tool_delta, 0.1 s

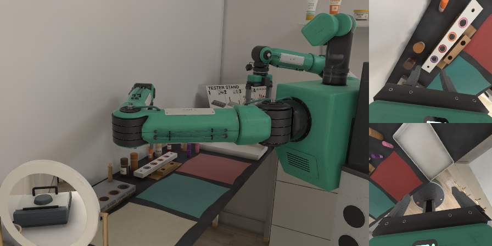R 336 301 1519, 0 100 0, 83 0 56, 110. L -146 442 1284, 0 100 0, 100 0 -4, 51. Base. Camera 567, 1 26 97, 100 -3 0

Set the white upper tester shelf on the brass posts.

R500500500500500500500 L518514501500501518500
